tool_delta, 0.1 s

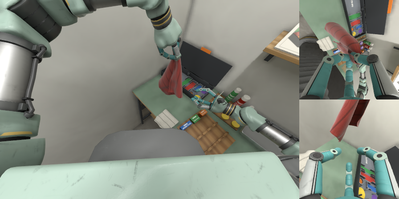R 267 489 349, -77 17 62, 63 5 77, 46, tips 0 -31 147, 27 16 147, -27 15 146. L 104 263 394, 43 88 18, 51 -40 76, 0, tips 0 10 144, 3 -4 142, -7 -4 143. Base. Head -3 56. Camera 1492, 0 83 55, 100 0 0

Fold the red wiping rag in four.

R500500500500500500501t500501500i500500500m500500500 L500500500500500500519t500479486i478515479m525514479 B500500500
